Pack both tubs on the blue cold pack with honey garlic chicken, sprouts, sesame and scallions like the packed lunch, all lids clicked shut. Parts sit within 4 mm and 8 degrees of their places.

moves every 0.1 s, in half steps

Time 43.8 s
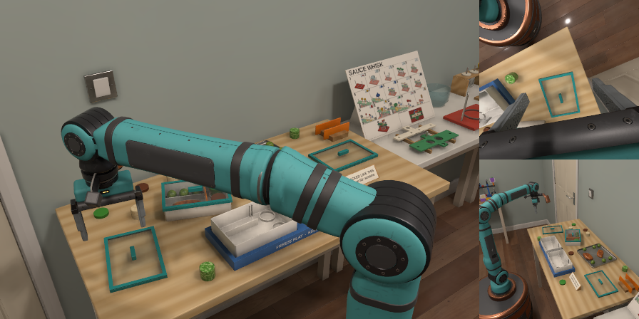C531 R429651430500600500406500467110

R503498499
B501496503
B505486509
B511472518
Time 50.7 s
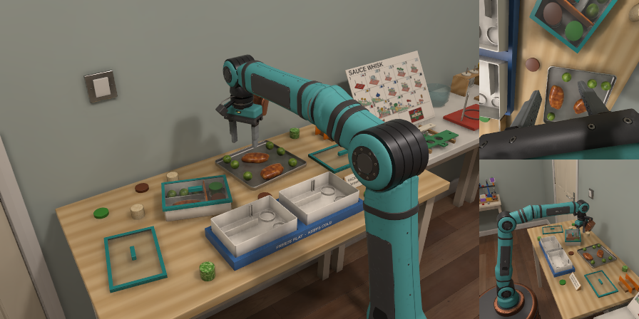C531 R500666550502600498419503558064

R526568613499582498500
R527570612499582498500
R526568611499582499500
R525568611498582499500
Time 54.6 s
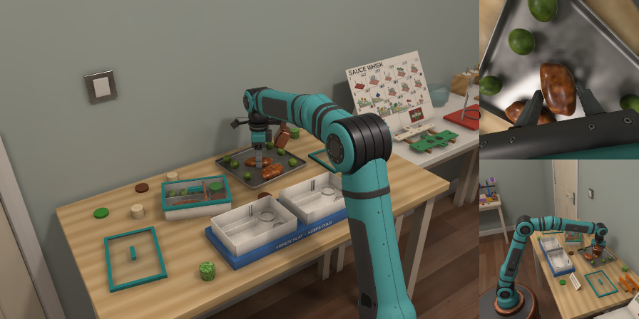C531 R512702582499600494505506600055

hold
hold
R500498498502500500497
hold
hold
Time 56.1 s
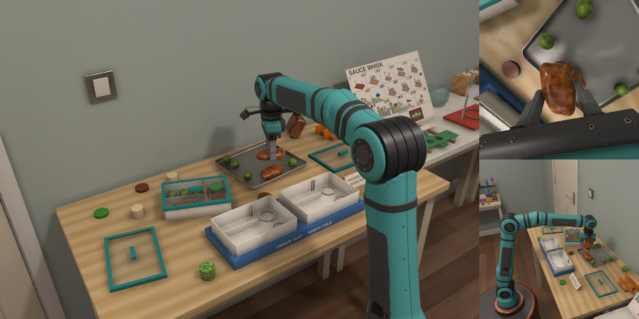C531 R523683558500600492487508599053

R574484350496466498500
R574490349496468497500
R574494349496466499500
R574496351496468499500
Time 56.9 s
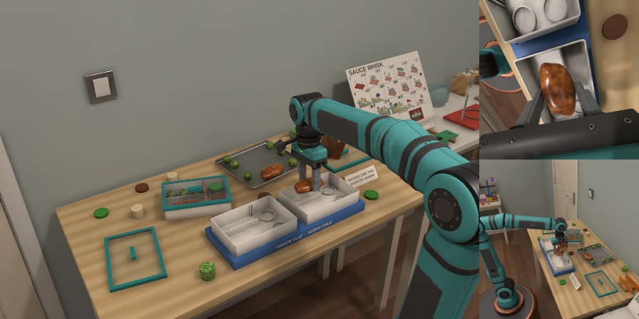C531 R547681509505599490452511587053

R519510462499492497500
hold
hold
hold
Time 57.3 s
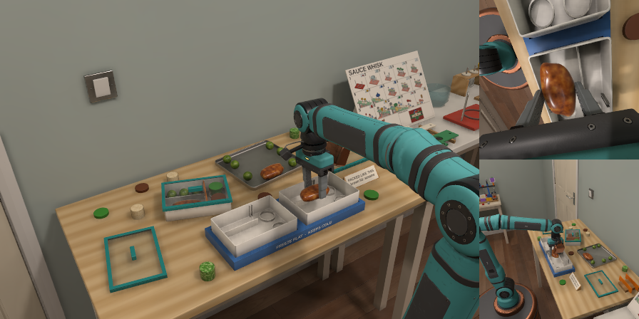C531 R549683505506599490449512585053

R501520498496498502500
R503542499494496506500
R502568501
R502572501
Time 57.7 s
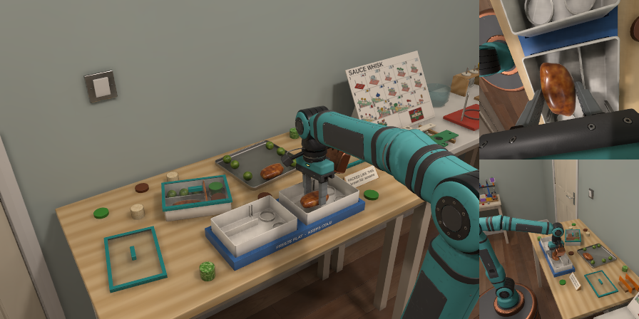C531 R549691505504599487447513584053

R501560498
R501538498
hold
hold
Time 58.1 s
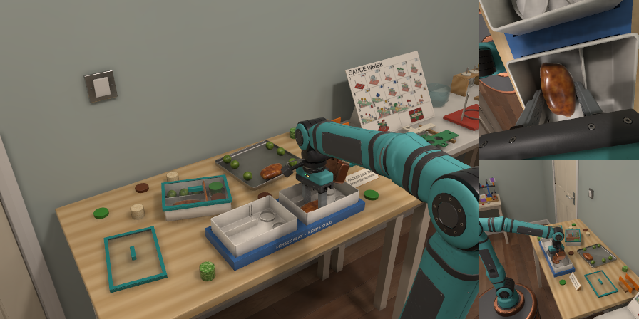C531 R549697505504599487447513584054

hold
R499498497500500500504
hold
hold
hold
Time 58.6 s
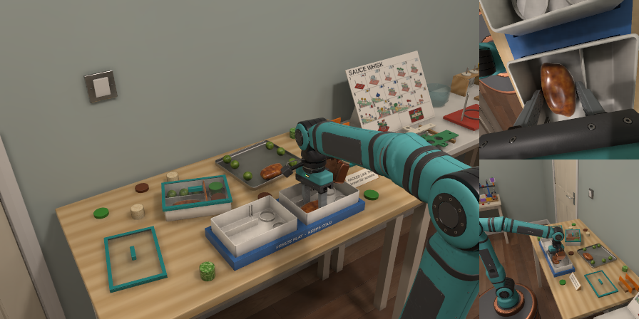C531 R549697505504599487447513584057

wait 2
R500472500
R501442503
R500412504
R497406508
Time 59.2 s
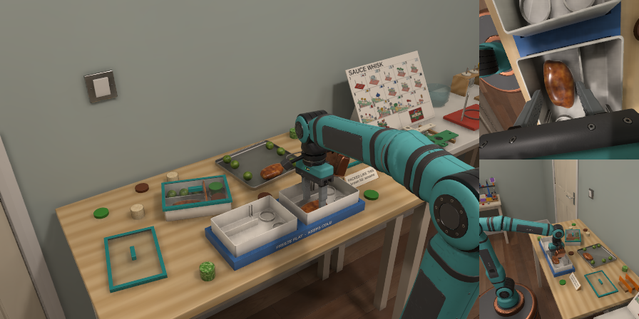C531 R549690505504599487447513584057

R485428531502496501500
R472458563502492501507
R454490601504488500500
R442506627504486501500
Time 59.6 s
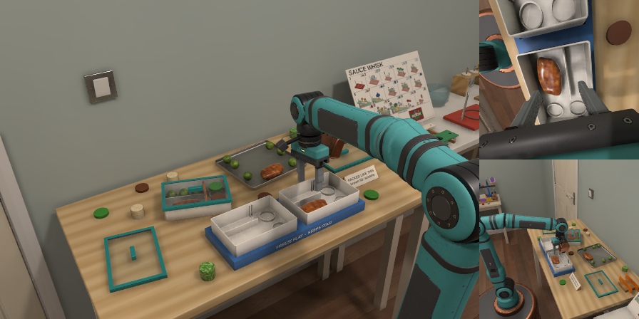C531 R546681512504599488445512582064

R436512640504486501500
R435514643504486501500
R435514644506486502500
R433514643507484501500
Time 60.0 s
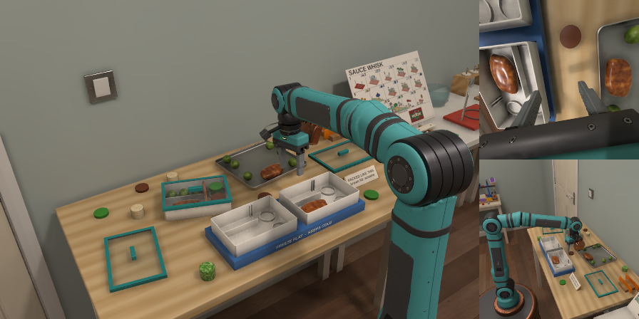C531 R534683539505599491437510577064

R436518641507484501500
R439526632507486501500
R454538599506490503500
R471544560
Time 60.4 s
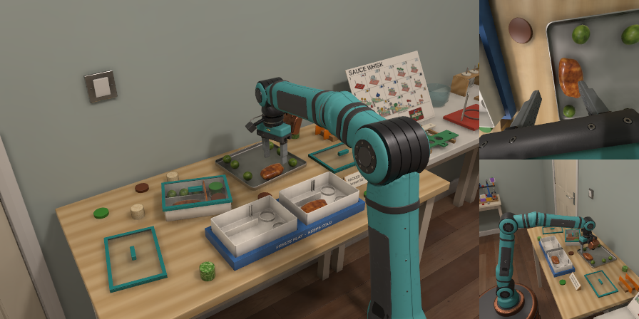C531 R524688562505600495431507572064

R488532524
R496516507
hold
hold
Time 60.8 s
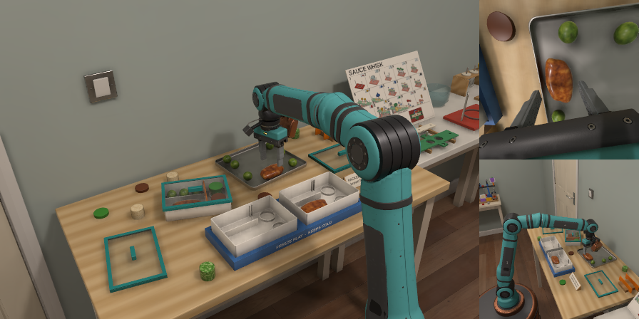C531 R522692565504600496430506571064

R501498499500498500500
hold
hold
R500516497500506500500
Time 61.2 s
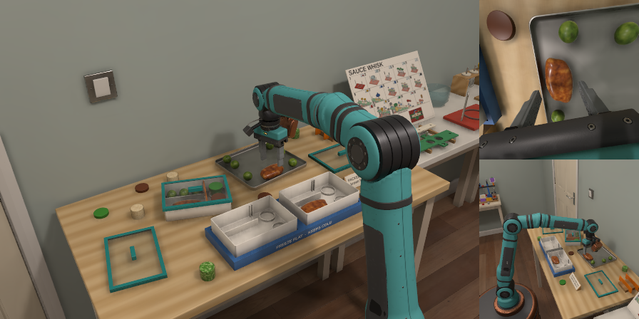C531 R522692565504600495429506571064

R501534496500510500500
R501542496
R501532499
R497516503
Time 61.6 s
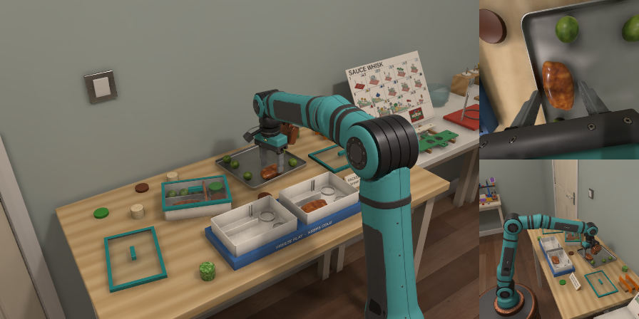C531 R522699565504600495433506574064

R492504509
R486500515
R484498515
R484498515
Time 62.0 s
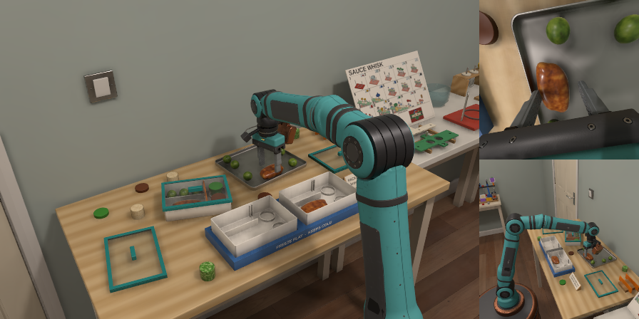C531 R520699568504600495433506574065

R485498513
hold
hold
R504498493
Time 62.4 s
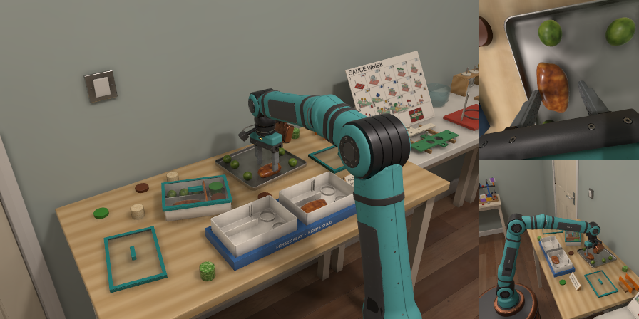C531 R519699569504600495433506574064

R509500487
R509510487
R507518493
R503518497
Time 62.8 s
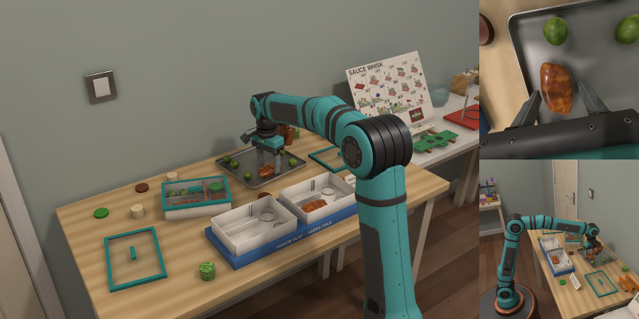C531 R520702568504600495433506574064

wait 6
R499496499
hold
hold
hold
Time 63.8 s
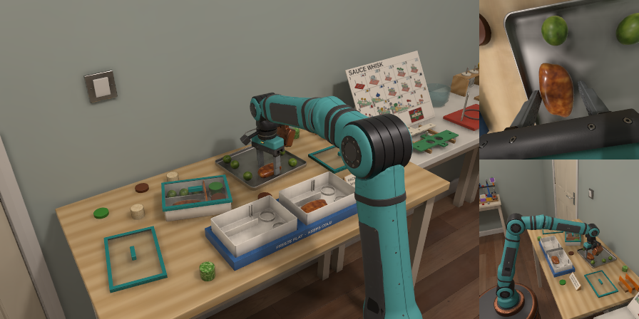C531 R520702568504600495433506574064

R503498494501510499500
R504498493501516499497
R504498493500516500500
R501496496500508500497
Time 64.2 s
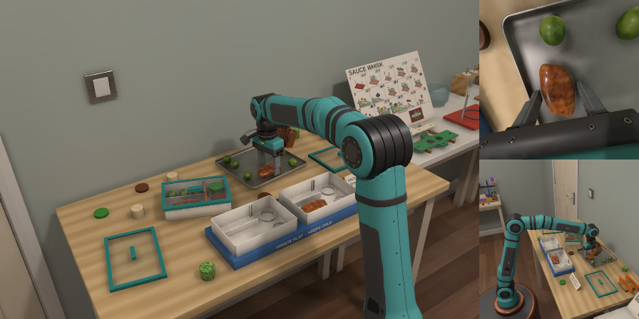C531 R520702567504600495438506578061

hold
R500498497500500500497
hold
R501498498502500501497
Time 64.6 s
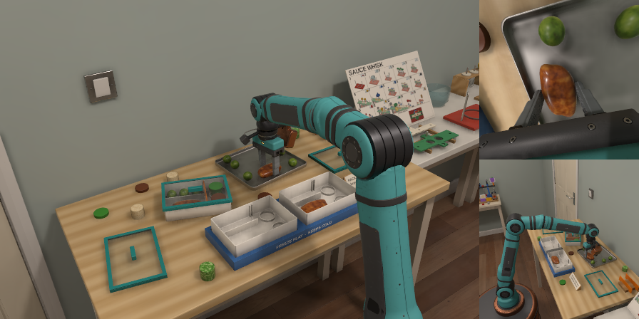C531 R520702567504600495439506579056

hold
hold
hold
R499470494
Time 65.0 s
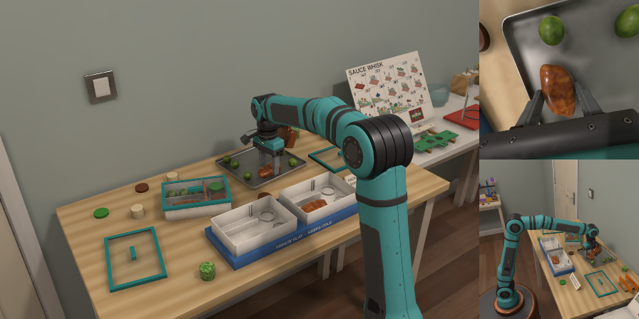C531 R520702567504600496439506579054

R497442485
R490412454500502500500
R483404418498504499500
R475416382
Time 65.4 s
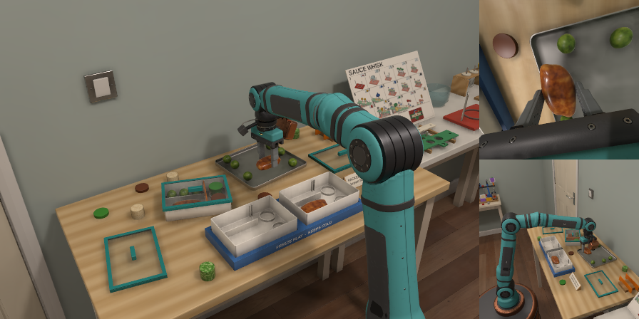C531 R518689559504600495440506580054

R472434363497504498500
R468456350497506498500
R467470348
R466482344496506499500
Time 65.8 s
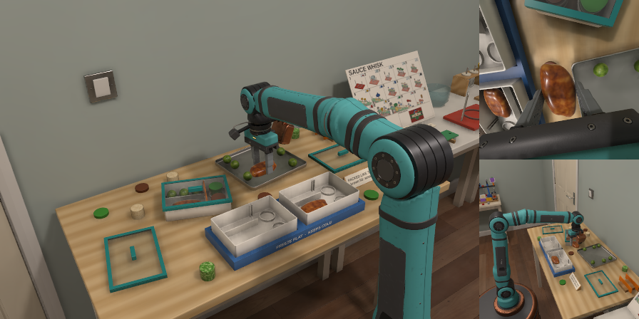C531 R513681534505600494442508581054

R468488342496506499500
R467494342496506499500
R466496342497506498500
R465498341
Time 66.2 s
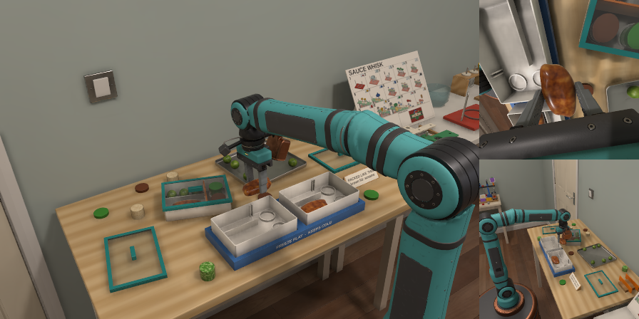C531 R507680507506600492445510583054

R466498342496506499500
R468498348
R470500359496506500500
R478506389
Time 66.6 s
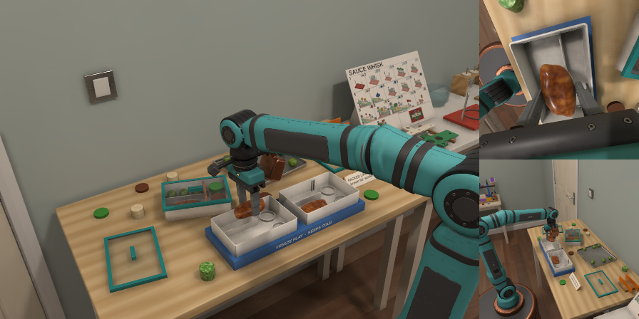C531 R502681482507599491448511585054

R484512424497504501500
R492512460
hold
hold
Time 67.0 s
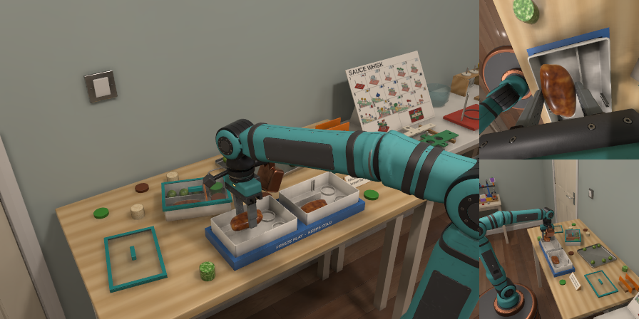C531 R500683475506599490449512585054

hold
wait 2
R503520499499498502500
R504544498498498503500
R504570498
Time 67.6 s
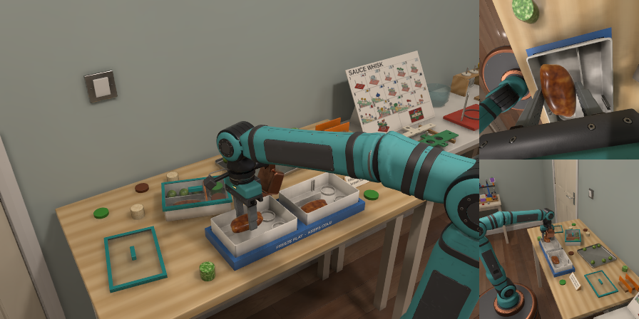C531 R500686475506599489448512585054

R503574499498500503500
R503560499
R503538499
hold
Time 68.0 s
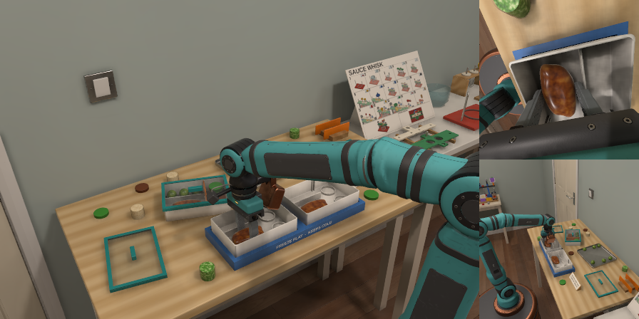C531 R500697475504599488448512584054

R501504498
hold
hold
R501498498500500500504
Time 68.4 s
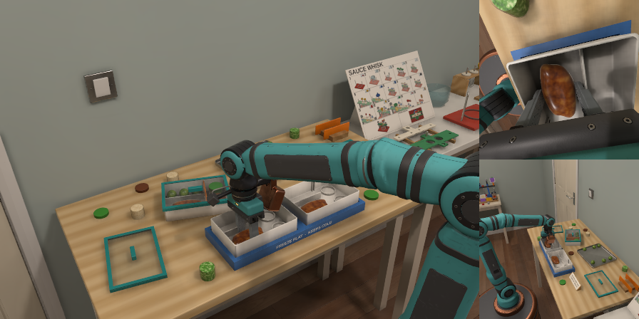C531 R500698475504599488448512585054

hold
hold
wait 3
R502472501
R501444503
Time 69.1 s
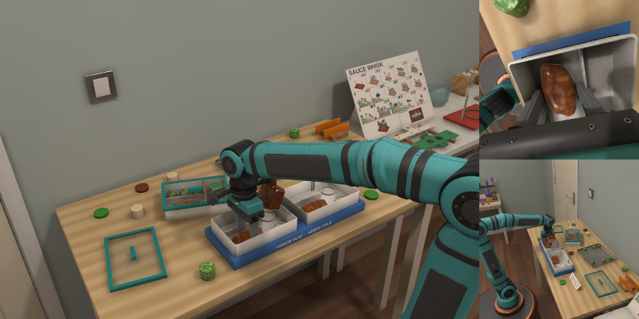C531 R500696475504599488448512585058

R500414504
R500408507502498501500
R503426533505494503500
R507454565512490507479
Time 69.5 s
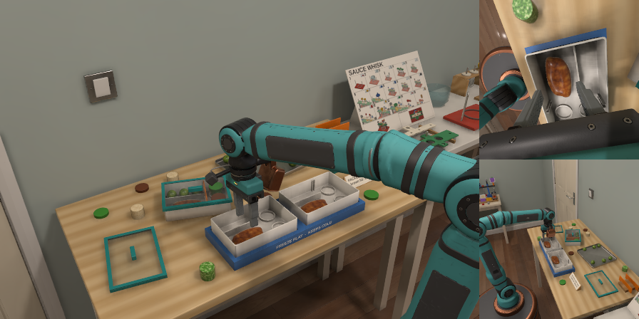C531 R500682478503599490446510584058

R510482608519486512500
R511498636526482515500
R511504653529480518500
R512508660530478520500
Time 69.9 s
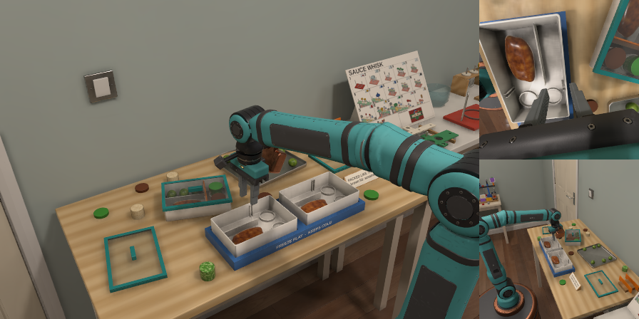C531 R502681501495600503438494578037

R513506659528478522500
R512506661529478524500
R512506661528478525500
R511508660529478525500
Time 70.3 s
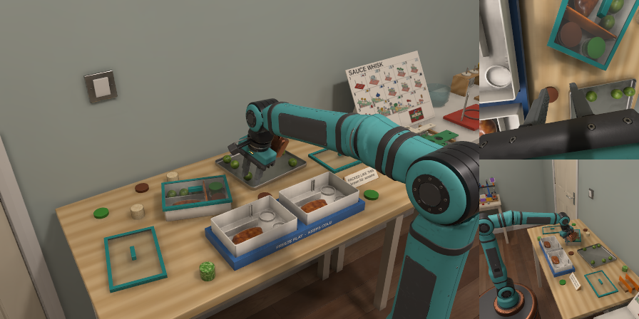C531 R504683528479596517430473566037

R511510654527478524500
R511518642524480524500
R508530608518486519500
R506540569513492513500
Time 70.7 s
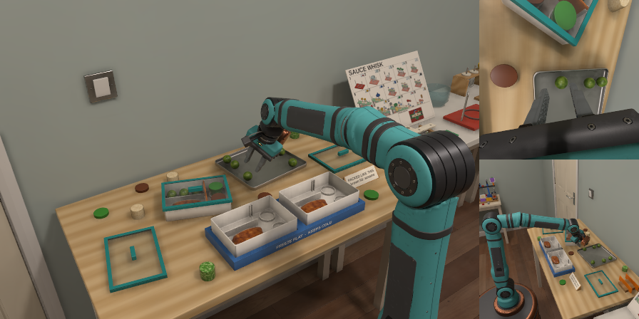C531 R505687551465590525428457554037

R503532530
hold
R500502500
hold
hold
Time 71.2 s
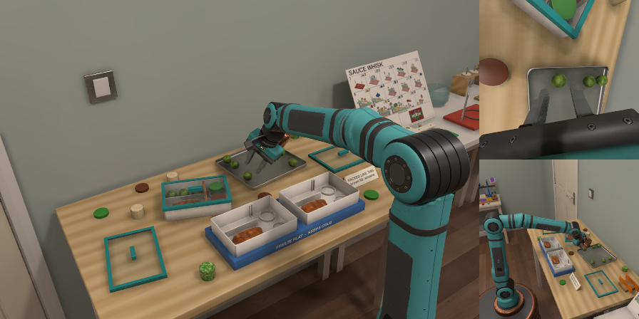C531 R505690554463589527428455553037

R492512503
R486528508
R481544511
R479548513
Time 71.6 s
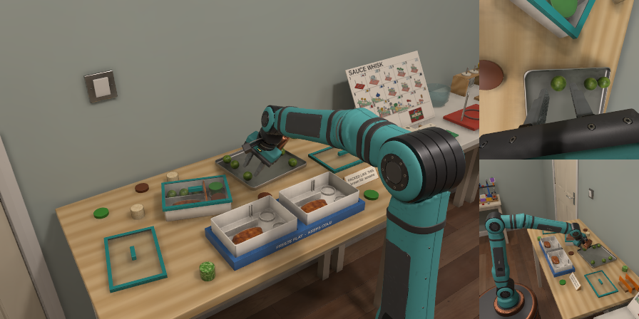C531 R503694555463589527428455553037

R483540510
R488528507
R494512502
hold
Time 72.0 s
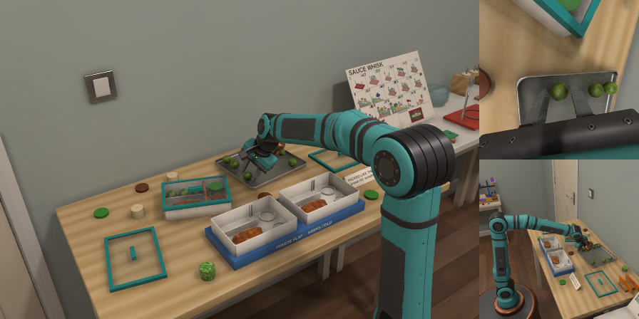C531 R501700556463589527428455553037

R500498500
hold
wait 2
R500498497502500499497
hold
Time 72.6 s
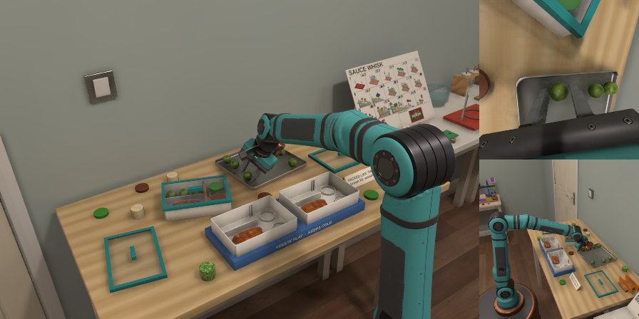C531 R501700557463589527428455553034

R500498497500500500497
R502498499
hold
hold
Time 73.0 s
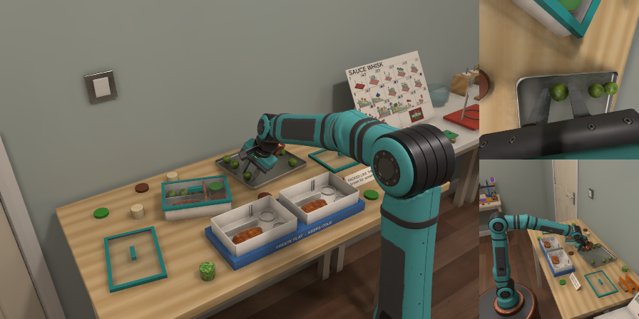C531 R501700557463589527428455553031

hold
R500498497502500499497
R500498497502500499496
hold
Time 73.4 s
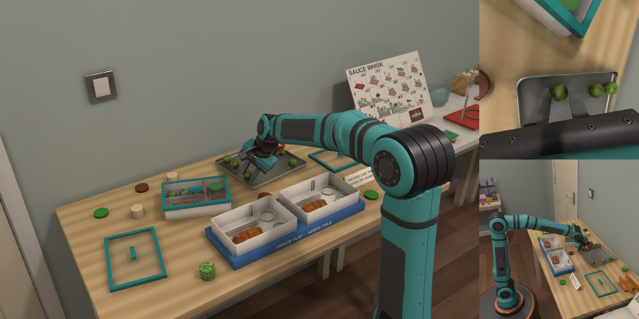C531 R501700556464589527428455553029

hold
R500498500
hold
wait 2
R500468493500496500500
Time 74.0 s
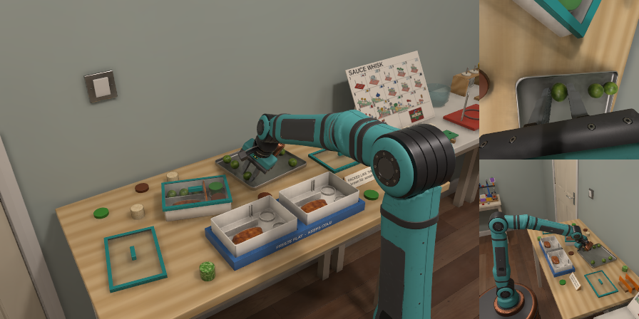C531 R501700557464589527428455553028

R497440482500492500500
R487410448500476500500
R476404407500458500500
R466416369500440500500
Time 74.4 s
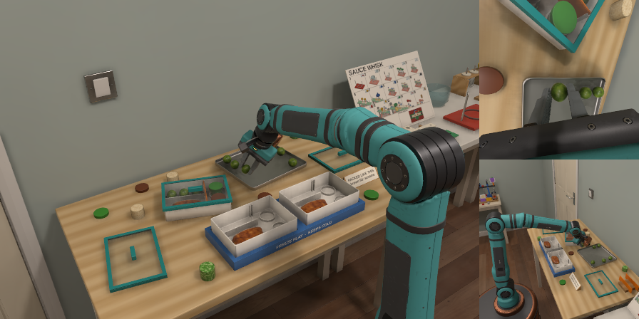C531 R499689550461589523422455544028

R462436347500430500500
R459460334498424501500
R458474331498422501500
R459486327498420500500
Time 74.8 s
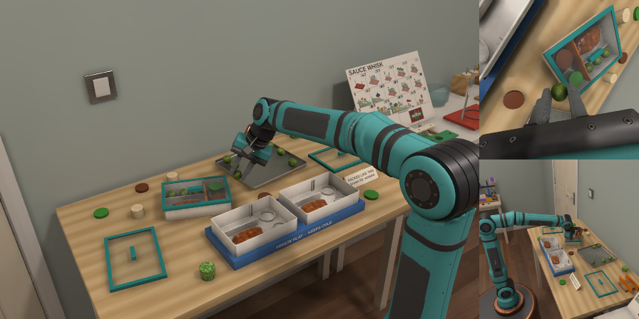C531 R492680523455589505411455508028

R461492327498420500500
R463498331498422500500
R467500343498428502500
R474506375498442501500
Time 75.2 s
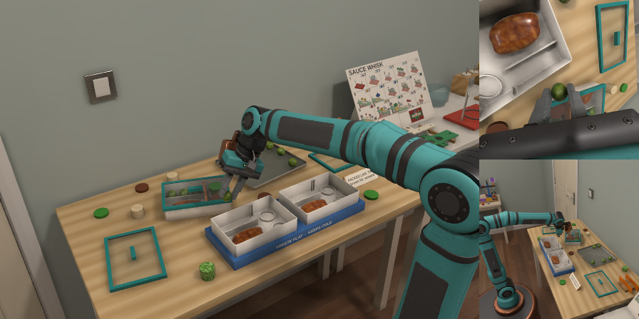C531 R486679495458589485416455468028

R483512412497460501500
R490512453497478501500
hold
hold
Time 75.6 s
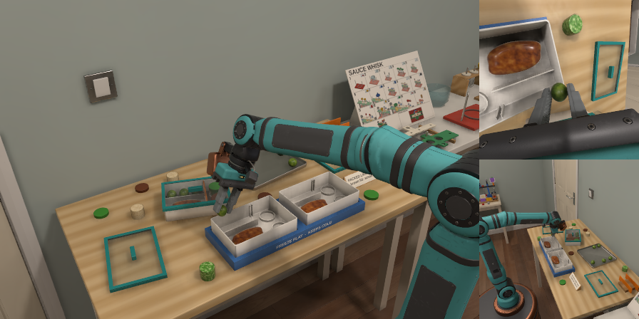C531 R483681483461589477424455454028

hold
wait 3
R503498499
hold
hold
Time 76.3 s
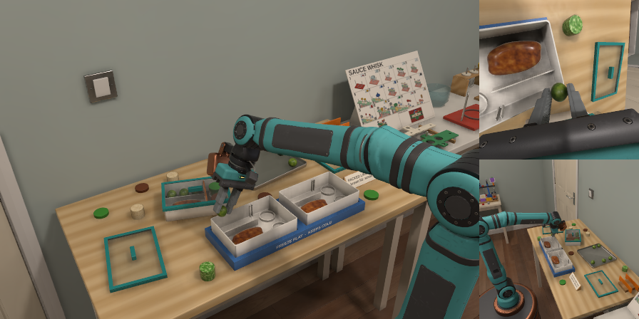C531 R483681484461589476424454454028

R503522499
R505546499501500498500
R504570500
R503570499
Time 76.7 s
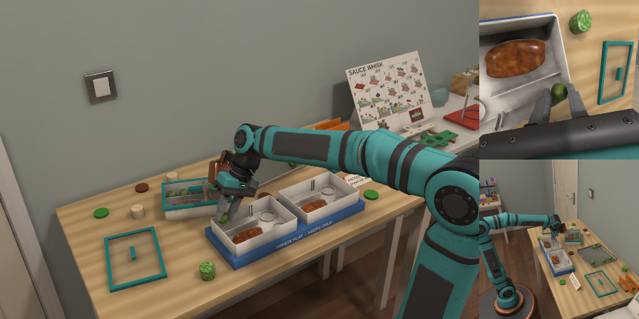C531 R484689484462589476424455454028

R501556498
R502534497
R501514498
hold
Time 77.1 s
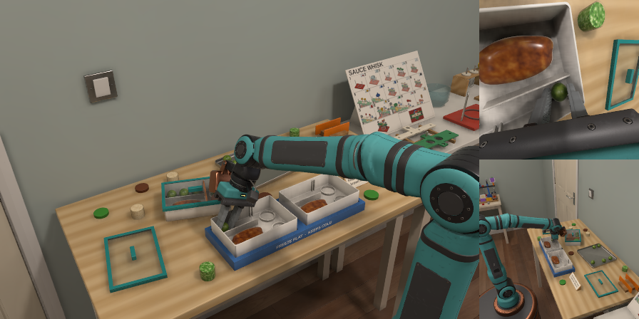C531 R484695484462589476424455454028

hold
hold
R501498498500500500504
hold
hold
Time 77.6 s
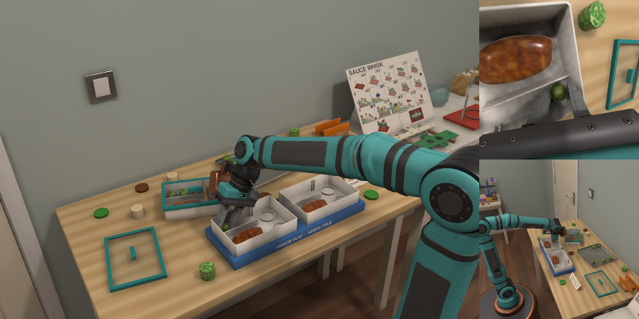C531 R483696484462589476424455454032

hold
hold
hold
R510470504
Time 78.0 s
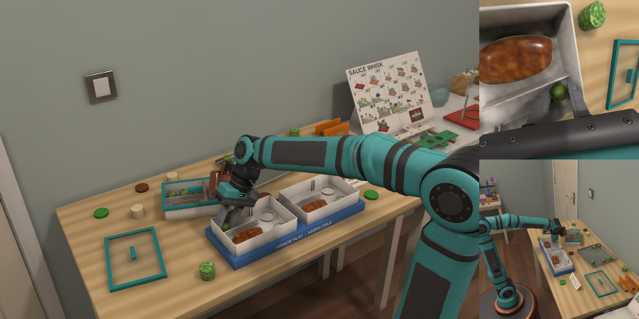C531 R483696484462589476424455454032

R516442508
R515412509
R509406515500504500500
R505428545500518500500
